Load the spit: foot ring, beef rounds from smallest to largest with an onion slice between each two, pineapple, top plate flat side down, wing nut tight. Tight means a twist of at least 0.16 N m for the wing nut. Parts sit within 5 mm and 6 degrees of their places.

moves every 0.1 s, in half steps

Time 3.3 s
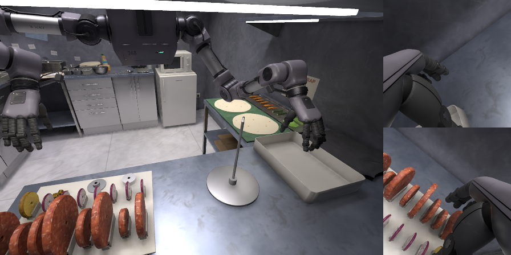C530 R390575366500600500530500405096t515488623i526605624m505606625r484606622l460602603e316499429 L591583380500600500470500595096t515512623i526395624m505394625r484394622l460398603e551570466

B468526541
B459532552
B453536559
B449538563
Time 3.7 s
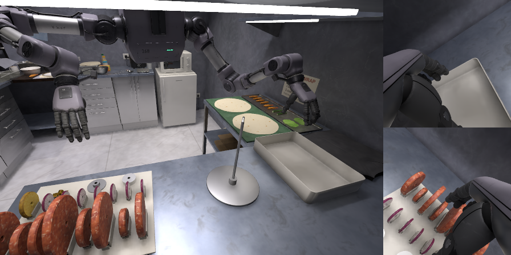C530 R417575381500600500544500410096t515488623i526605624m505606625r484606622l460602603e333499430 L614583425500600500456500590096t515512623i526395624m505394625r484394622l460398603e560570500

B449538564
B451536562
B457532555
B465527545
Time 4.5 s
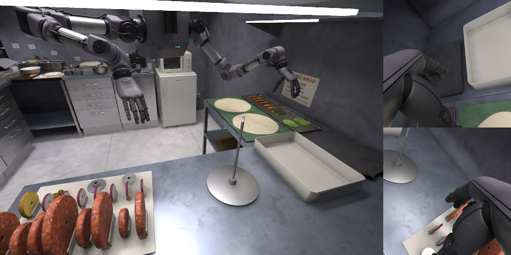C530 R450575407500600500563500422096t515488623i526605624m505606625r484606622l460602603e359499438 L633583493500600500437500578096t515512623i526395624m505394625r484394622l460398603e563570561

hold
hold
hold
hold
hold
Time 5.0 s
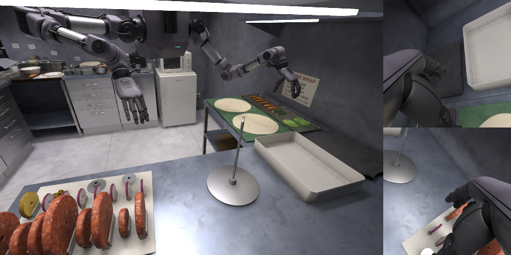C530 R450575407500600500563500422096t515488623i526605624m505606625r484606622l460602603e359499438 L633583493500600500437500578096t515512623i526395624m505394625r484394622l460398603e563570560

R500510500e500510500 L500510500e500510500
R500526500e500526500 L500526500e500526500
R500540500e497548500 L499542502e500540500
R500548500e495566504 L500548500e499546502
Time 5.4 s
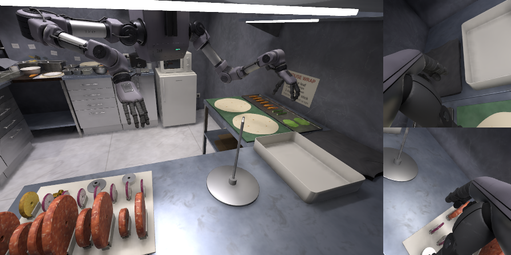C530 R450580407500600500563500422096t515488623i526605624m505606625r484606622l460602603e359504438 L632588493500600500437500578096t515512623i526395624m505394625r484394622l460398603e563575560

R500550500e495568504 L500548500e499546502
R500542500e500540500 L500540500e500542500
R500526500e508506496 L500526500e503532500
hold
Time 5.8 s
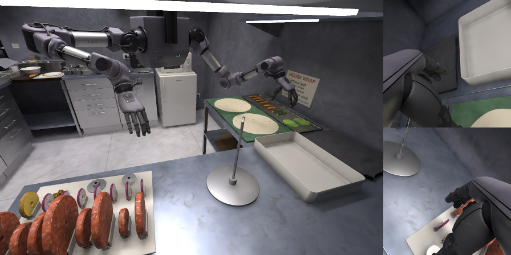C530 R450589407500600500563500422096t515488623i526605624m505606625r484606622l460602603e359513438 L632596493500600500437500578096t515512623i526395624m505394625r484394622l460398603e563584560

hold
hold
hold
R500500500
Rm500499500
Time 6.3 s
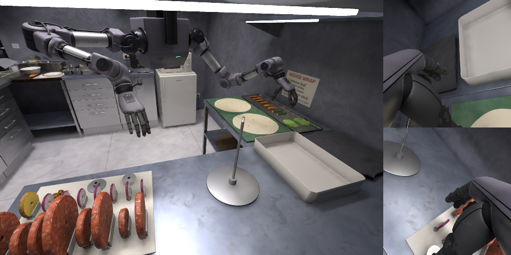C530 R450589407500600500563500422096t515488623i526605624m505606625r484606622l460602603e359512438 L633596493500600500437500578096t515512623i526395624m505394625r484394622l460398603e563584560

Rm500488501r501494501l500499500
Rm500457488r503467498l504482506
Rm500442464r505439474l510452499
Ri500499500m500456455r504445453l512439473
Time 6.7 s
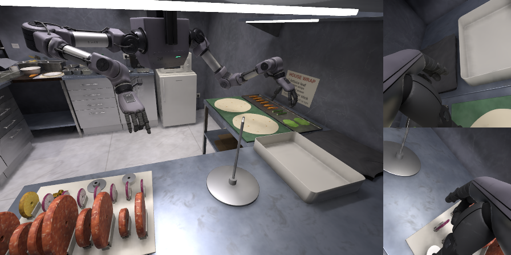C530 R450589407500600500563500422076t515488623i526605624m505553602r488556609l468567607e359512438 L633596493500600500437500578096t515512623i526395624m505394625r484394622l460398603e563584560

Rm500480466r502471450l508458454
Rm500495485r500493470l503484459
Ri500501500m500498493
Rm500500495r500500496l500500494
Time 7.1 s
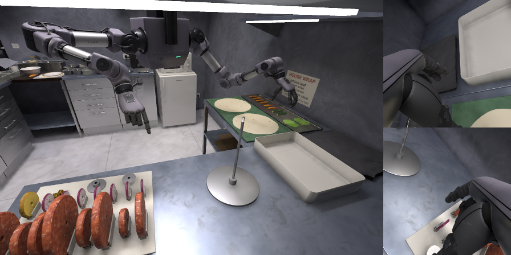C530 R450589407500600500563500422071t515488623i526605624m505543577r489540568l473537561e359512438 L633596493500600500437500578096t515512623i526395624m505394625r484394622l460398603e563584560

hold
R502500501501502498500
R506500505505506494500
R512500511510510490500
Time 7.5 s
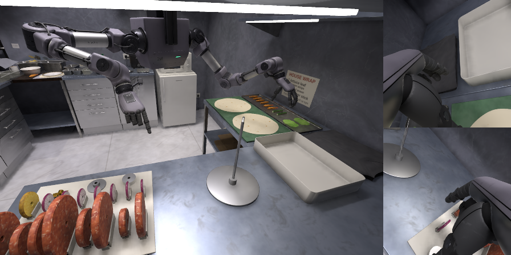C530 R451589407503600502560500420072t515488623i526605625m505544574r489540566l473537560e359513438 L633596493500600500437500578096t515512623i526395624m505394625r484394622l460398603e563584560

R517498515516514485500
R521498518520518480500
R526494519523522475500
R531492523529526471500
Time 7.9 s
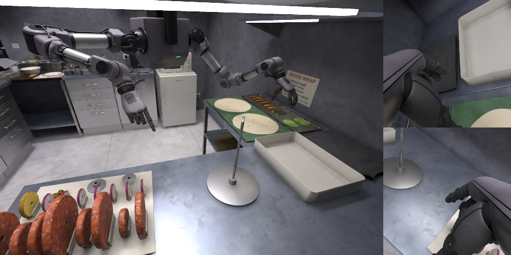C530 R456588412520597516549504413072t515488623i526605625m505544574r489540566l473537560e359515438 L633596493500600500437500578096t515512623i526395624m505394625r484394622l460398603e563584560

R534488525534532468500
R537486524539536464500
R541480522546540462500
R540474520550542460500
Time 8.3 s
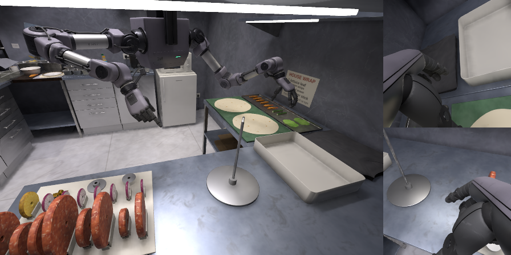C530 R466584417550580533527522406072t515488623i526605625m505544574r489540566l473537560e358516438 L633596493500600500437500578096t515512623i526395624m505394625r484394622l460398603e563584560

R543470516554546458500
R542464511560550455500
R541460505566554454500
R536456499572556453500
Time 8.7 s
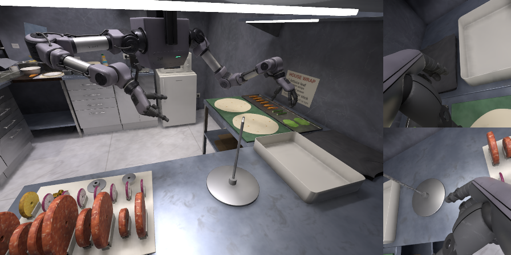C530 R476574419584541535506558418072t515488623i526605625m505544574r489540566l473537560e357521439 L633596493500600500437500578096t515512623i526395624m505394625r484394622l460398603e563584560

R534452490577558452500
R527450480581558450500
R522450477586558447500
R515450466593560444500
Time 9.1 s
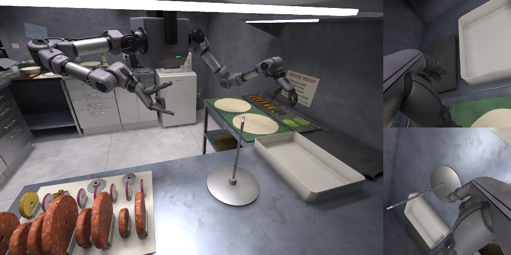C530 R481562414600493505508593464072t515488623i526605625m505544574r489540566l473537560e357526441 L633596493500600500437500578096t515512623i526395624m505394625r484394622l460398603e563584560

R508448462597560440500
R499448454604560433500
R488458446607558429500e494542518
R477470443609556426500e493548517
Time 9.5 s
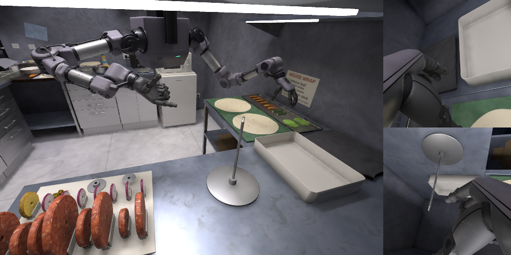C530 R480551402578467447551583523072t515488623i526605625m505544574r489540566l473537560e355534444 L633597493500600500437500578096t515512623i526395624m505394625r484394622l460398603e563584560

R468480439611556423500e495544516
R459490440610554422500e495544521
R453508443608554421500e494544525
R446524448606552419500e498546523
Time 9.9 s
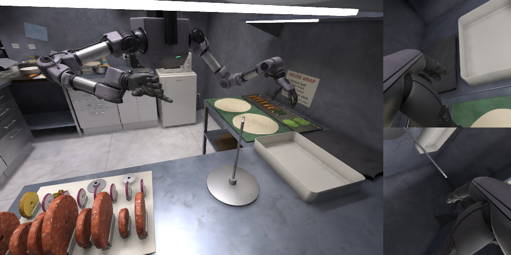C530 R469551387535496406593513534072t515488623i526605625m505544574r489540566l473537560e354542448 L632597493500600500437500578096t515512623i526395624m505394625r484394622l460398603e563584560

R443534453600552417500e497542525
R441544459596554417500e497540528
R442552467592554419500e498538526
R443558476585552421500e498536523
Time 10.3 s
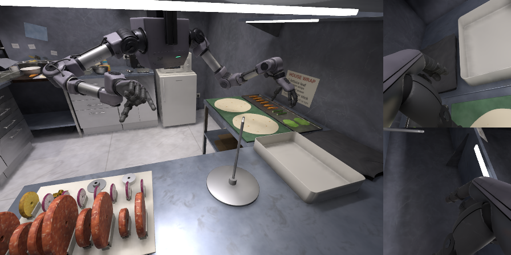C530 R457563379513549414584449484072t515488623i526605625m505544574r489540566l473537560e354550453 L632597493500600500437500578096t515512623i526395624m505394625r484394622l460398603e563584560

R444562481580554422500e498532523
R444566489573556427500e498532523
R448568496568556431500e499530524
R450566503561556438500e499528524
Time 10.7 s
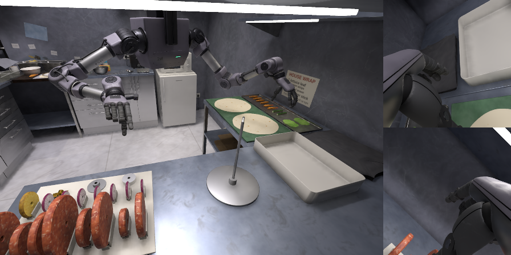C530 R446578378520580443534440428072t515488623i526605625m505544574r489540566l473537560e354556458 L632596493500600500437500578096t515512623i526395624m505394625r484394622l460398603e563584560

R454564508554554443500
R456564512551554448500
R459560515544552453500
R463556517541550458500
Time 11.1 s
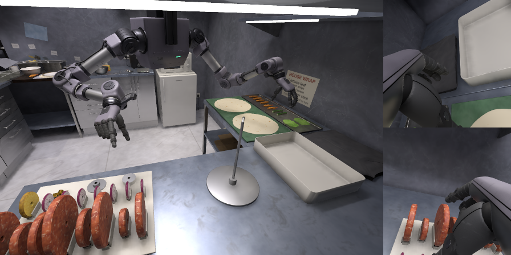C530 R438592382534586463483467407072t515488623i526605625m505544574r489540566l473537560e354561462 L633596493500600500437500578096t515512623i526395624m505394625r484394622l460398603e563584560

R466552520536546464500
R470544517530542473500
R476540519527538477500
R481534519521532481500
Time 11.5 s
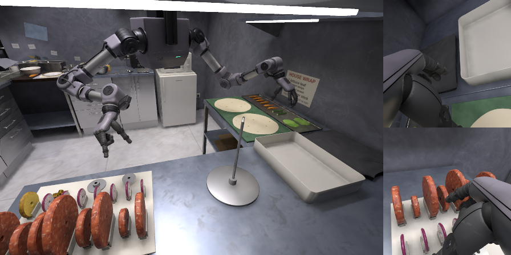C530 R433601386542586470451493413072t515488623i526605625m505544574r489540566l473537560e354565466 L633596493500600500437500578096t515512623i526395624m505394625r484394622l460398603e563584560

R481526516516526485500
R485522514514520488500
R488514509510514493500
R495510506507510498500
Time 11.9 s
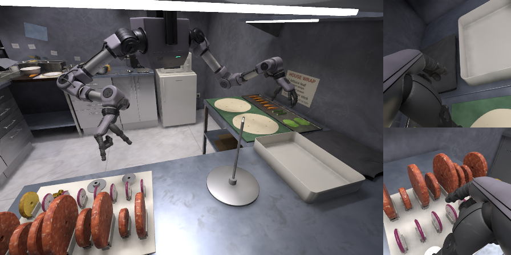C530 R430605389545585472440505420072t515488623i526605625m505544574r489540566l473537560e354565467 L633596493500600500437500578096t515512623i526395624m505394625r484394622l460398603e563584560

R498504503503504500500
hold
hold
hold
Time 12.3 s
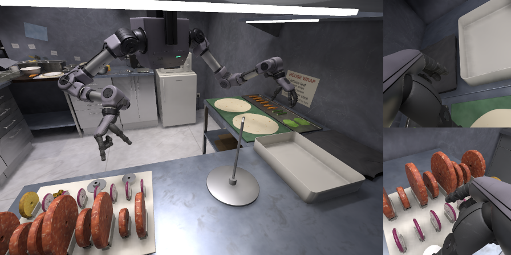C530 R430606389545585472439506421072t515488623i526605625m505544574r489540566l473537560e354566468 L632596493500600500437500578096t515512623i526395624m505394625r484394622l460398603e563584560

R499532504501502498500t500501500i500499500
R497566510500502497500t500504501i500496501
R500592520500502497500t500507501i499493501
R499596522499502502500t500509501i499491501
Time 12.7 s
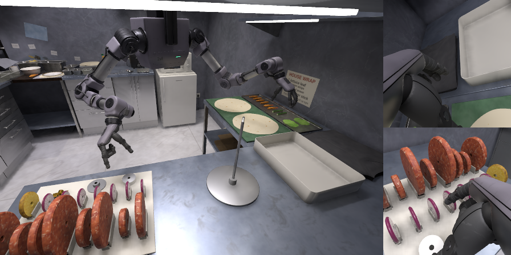C530 R429620391545584472438507422063t515493624i525599626m505544574r489540566l473537560e362581480 L633596493500600500437500578096t515512623i526395624m505394625r484394622l460398603e563584560

R501572513i499489500
R505542504499502502500t500505500i500496500
R505524496t500505500i500496500
R505520496t500501500i500499500
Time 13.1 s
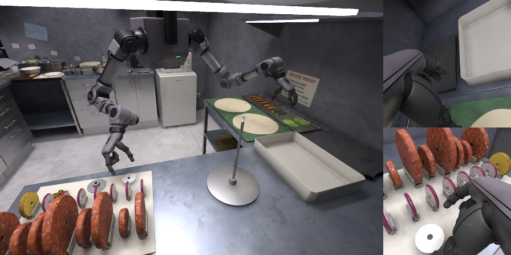C530 R430629392544585471437506422052t515501624i525591626m505544574r489540566l473537560e371590489 L633596493500600500437500578096t515512623i526395624m505394625r484394622l460398603e563584560

R504514498t500513501i499486500m500500498r500500499l500501498
R501510498t500502500i500500499m500500499r500499500l500500499
R501504498t500509500i500493500r500500499
Rt500496499i501506500m500500501r500500501l500500501
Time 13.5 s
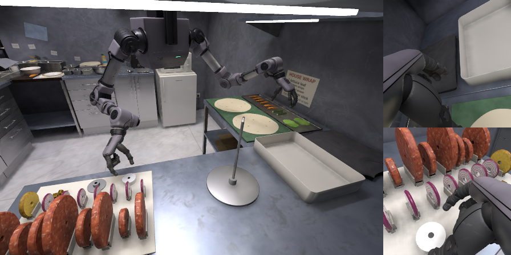C530 R431631392544585471437506422041t515508625i524585626m505544573r489540566l473537559e373592490 L633596493500600500437500578096t515512623i526395624m505394625r484394622l460398603e563584560

R500500500
hold
hold
hold
R506516495
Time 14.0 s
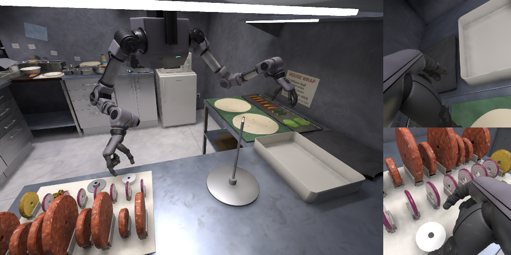C530 R431631392544585470437506422048t515503624i524589626m505544574r489540567l473538560e373592490 L633596493500600500437500578096t515512623i526395624m505394625r484394622l460398603e563584560

R512532491
R517540490
R514540491
R512536491
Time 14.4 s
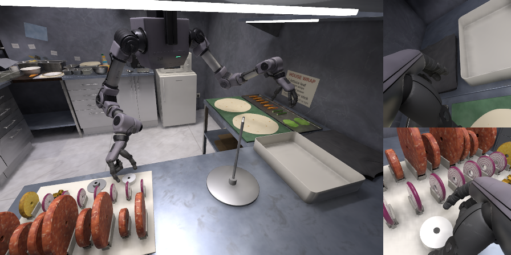C530 R433638390544585471437506422048t515503624i524589626m505544574r489540567l473538560e381596491 L633596493500600500437500578096t515512623i526395624m505394625r484394622l460398603e563584560

R509532494t500503500i500499500
R507520498t500506500i500496500
R504512498t500510500i499492500
Rt500511500i499490500
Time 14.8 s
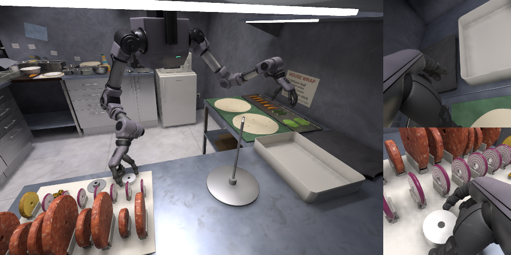C530 R435643389544585471437506422041t515509624i524585626m505544574r489540567l473538560e385598492 L633596493500600500437500578096t515512623i526395624m505394625r484394622l460398603e563584560

Rt500500501i500498500
Rt500511499i499490499m500500499r500500498l500500499
Rt502528494i498473494m500500497r500500497l500500497
Rt504545486i497458485r500500497
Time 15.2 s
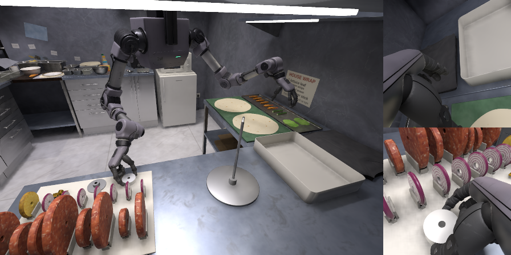C530 R435643389544585470437506422031t514515624i523580626m505544573r489540565l473538558e385598492 L633596493500600500437500578096t515512623i526395624m505394625r484394622l460398603e563584560

Rt505544485i496456483m500500497r500500497
Rt506546483i496454481m500500497r500500497l500500498
R499496502t499479506i502521508m500500503r500500502l500500503
R500484500t500474506i502526508r500499504
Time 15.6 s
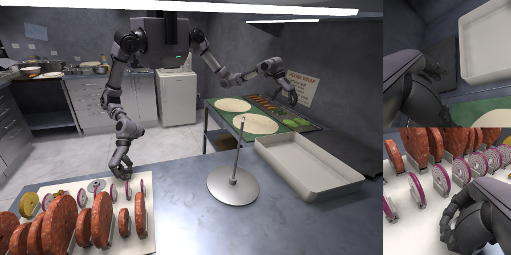C530 R435643389544585471437506422000t515542619i521551619m505544570r489540562l473538557e385598492 L633596493500600500437500578096t515512623i526395624m505394625r484394622l460398603e563584560

R500478500i502524507m500500504r500500504
hold
hold
Rt500499500
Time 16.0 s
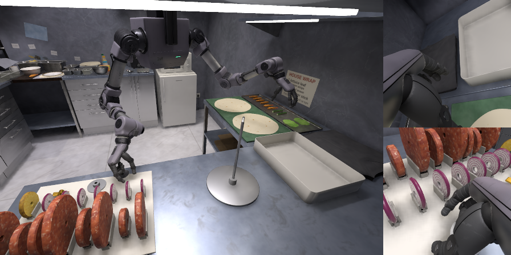C530 R435640389544585471437506422027t515517624i523575626m505544574r489540566l473538560e384598491 L633596493500600500437500578096t515512623i526395624m505394625r484394622l460398603e563584560

R493494502500498497500i500501500
R472476511497492490500t500497500i500504500
R450462520496486485500t500493500i501507500
R441454523499478487500t500490500i501510500
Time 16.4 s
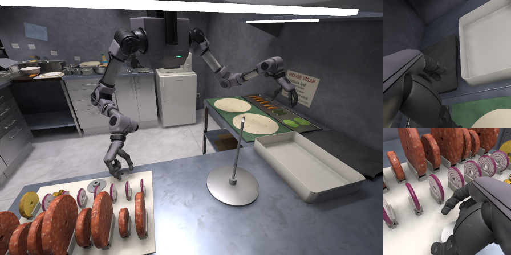C530 R430636391550582471442508419032t515514624i523579626m505544574r489540566l473538560e370589490 L633596493500600500437500578096t515512623i526395624m505394625r484394622l460398603e563584560

R446452522502474494500t500489500i501511500
R459458519502474507500i501507500
R471472516501476516500
R490498507501484513500
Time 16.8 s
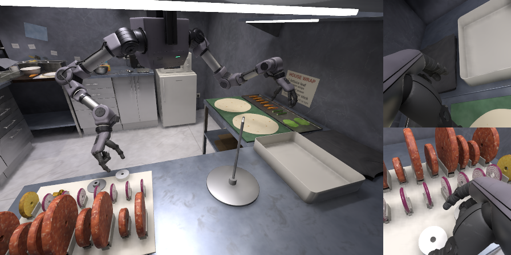C530 R421627396552583481457507410047t515504624i524589626m505544574r489540566l473538560e346558475 L632597493500600500437500578096t515512623i526395624m505394625r484394622l460398603e563584560

R503520502
R509522502500498500500
hold
hold
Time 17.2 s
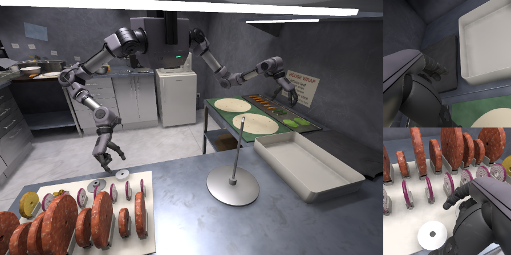C530 R422630396551584483460506409048t515503624i524589626m505544574r489540566l473538560e348564479 L633596493500600500437500578096t515512623i526395624m505394625r484394622l460398603e563584560

hold
R504516498
R509532494500500503500
R515542493
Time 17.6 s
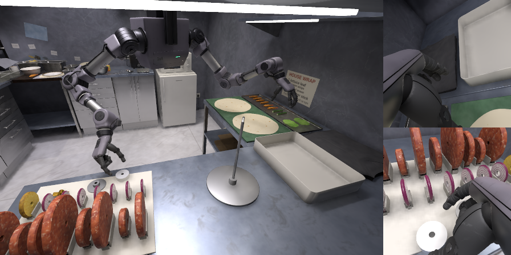C530 R422634395550585483459506409048t515503624i524589626m505544574r489540566l473538560e352570483 L632597493500600500437500578096t515512623i526395624m505394625r484394622l460398603e563584560

R516542495500500500500
R514538495
R512532497t500503500i500499500
R508520499t500507500i500496500
